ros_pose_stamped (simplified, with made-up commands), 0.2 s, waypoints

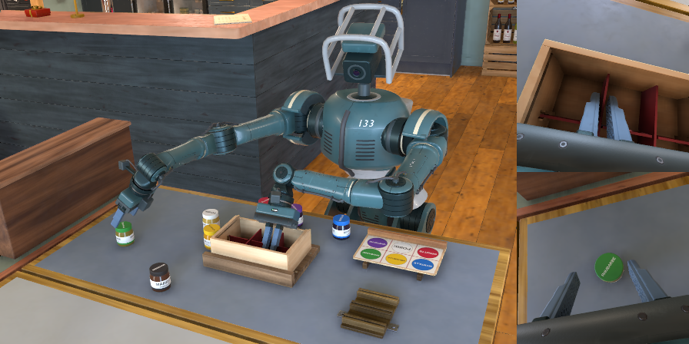R 677 -399 95, 14 -57 -81, -97 -22 -1, 69. L 532 6 46, 61 13 -78, 21 -98 0, 13. Base. Camera 1530 836 840, -70 -59 -40, -63 78 -5
right_pose: {position: {x: 0.6770, y: -0.3994, z: 0.0947}, orientation: {x: 0.743, y: -0.595, z: 0.242, w: 0.187}}
right_gripper: {position: 0.0693}
left_pose: {position: {x: 0.5315, y: 0.0059, z: 0.0459}, orientation: {x: -0.938, y: -0.099, z: -0.329, w: 0.036}}
left_gripper: {position: 0.0127}
base: {forward: 0.0000, left: 0.0000, turn_left: 0.000}

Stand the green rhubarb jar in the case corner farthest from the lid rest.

right_pose: {position: {x: 0.6730, y: -0.4038, z: 0.0857}, orientation: {x: 0.743, y: -0.595, z: 0.242, w: 0.187}}
left_pose: {position: {x: 0.5315, y: 0.0059, z: 0.0549}, orientation: {x: -0.938, y: -0.100, z: -0.329, w: 0.036}}
base: {forward: -0.0001, left: 0.0000, turn_left: 0.000}
